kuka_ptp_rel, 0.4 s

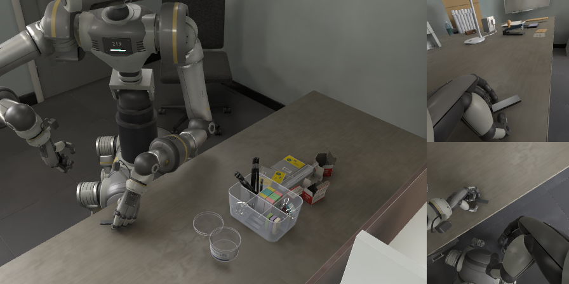R joints 82 55 -75 116 -86 76 -95, 473 -103 919, -64 55 -54, 60 -9 -80, 10, tips 14 24 90, 14 55 92, 6 37 62, -8 34 55, -18 33 50. L joints 25 15 -30 104 16 -56 46, 572 15 751, 3 -50 -86, -100 -4 0, 14, tips 14 -21 91, 14 -58 92, 5 -36 62, -9 -34 55, -18 -33 50. Torso joints 203. Camera 1443 305 1696, -81 0 -59, -1 100 2

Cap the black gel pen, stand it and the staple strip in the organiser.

R: GRIP(9.9)
L: PTP_REL {A1 -0.11, A2 -0.06, A3 -0.04, A4 -0.34, A5 -0.08, A6 0.40, A7 -0.08}
